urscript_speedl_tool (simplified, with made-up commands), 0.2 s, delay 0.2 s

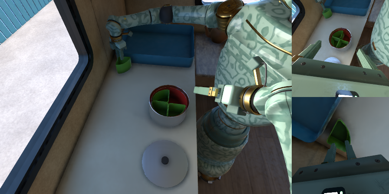R -183 644 804, 0 100 -1, 64 -1 -77, 28. L 200 401 308, -32 67 67, 92 38 7, 110. Base. Camera 756, -3 80 60, 100 3 0

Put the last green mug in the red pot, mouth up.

right: speedl(in_tool([0.022, -0.005, 0.093, 0.00, 0.00, 0.00]), a=5)
right: rq_move(190)
left: speedl(in_tool([0.000, 0.000, 0.000, 0.00, 0.00, 0.00]), a=5)
left: rq_move(0)
set_base([0.000, 0.000, 0.00])
